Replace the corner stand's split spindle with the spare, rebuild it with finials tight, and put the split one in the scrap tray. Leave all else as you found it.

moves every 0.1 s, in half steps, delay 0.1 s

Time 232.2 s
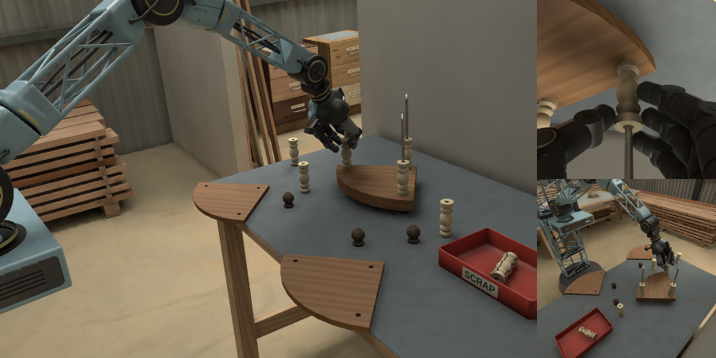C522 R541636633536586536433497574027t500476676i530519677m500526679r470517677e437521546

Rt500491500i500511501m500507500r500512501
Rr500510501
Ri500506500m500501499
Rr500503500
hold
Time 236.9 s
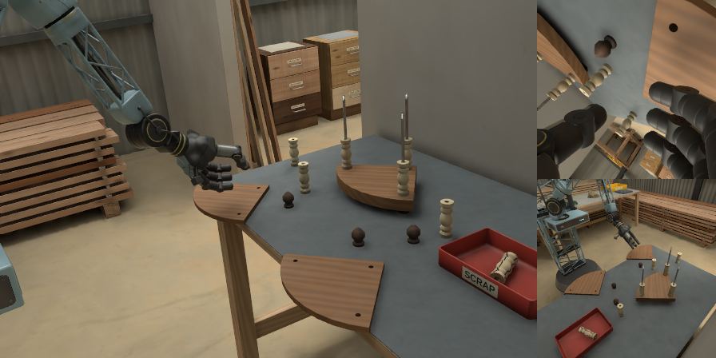C522 R459640603564561547424557530042t500467676i530531678m500532678r470531678e364497546

R420528484485488469500
R425528494483488468500
R430528501483490468500
R430528507480490466500
R433530515478490466500e361594536
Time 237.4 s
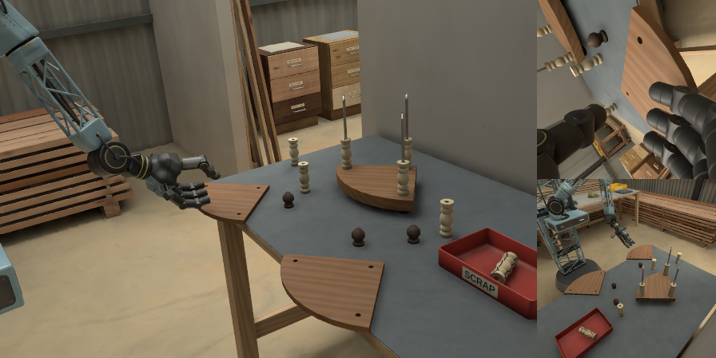C522 R442646600572551547437577514042t500466676i530531678m500532678r470531678e335510558

R436532523478490464500e356606529
R441532528478492464500e357614519
R449530527478494466500e370610509
R458524526481496472500
R478514516488498483500
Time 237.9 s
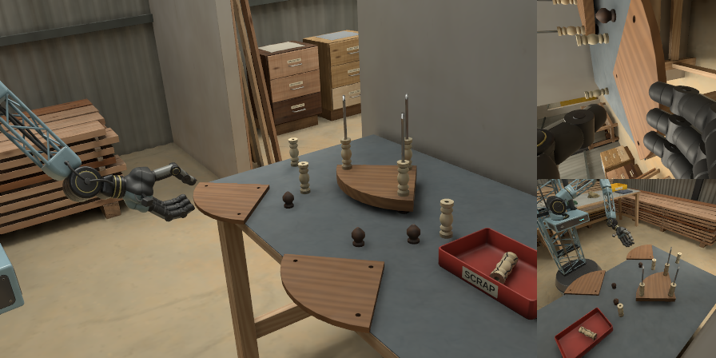C522 R425653606582535545465593492042t500466676i530531678m500532678r470531678e302535565

hold
hold
hold
hold
R502522500505500489500
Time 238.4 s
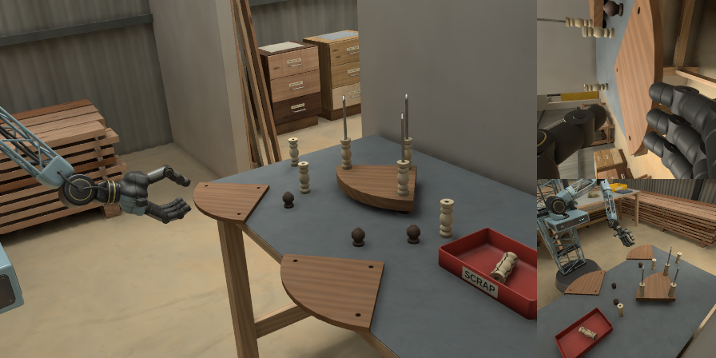C522 R422655608584531544472595486042t500466676i530531678m500532678r470531678e294542564

R504548502510500481500e474610521
R504574504515500470500e491646533
R511578505519500466500t500502500i500499500m500499500e520644538
R525562508518502464500t500505500i500496500m500496500r500496500e531644533
R542536518519500466500i500495500m500495500e531630525
